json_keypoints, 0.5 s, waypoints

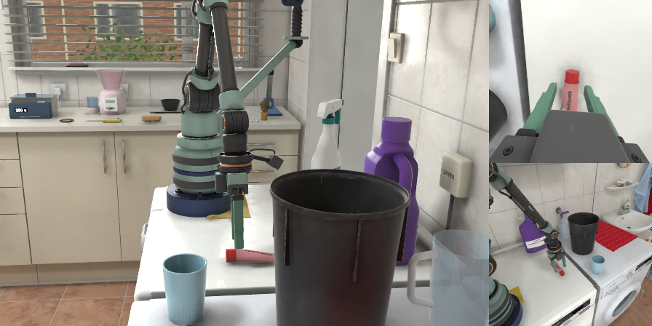R 280 -183 52, 10 -6 -99, -70 70 -11, 47. Camera 870 -901 475, -60 75 -28, 78 63 1
{"arm": {"points": [268.2, -175.7, 171.4, 303.5, -206.9, 56.0, 256.3, -160.0, 48.3]}}

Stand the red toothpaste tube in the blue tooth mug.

{"arm": {"points": [269.3, -177.1, 139.3, 304.9, -208.3, 24.1, 257.6, -161.5, 16.3]}}
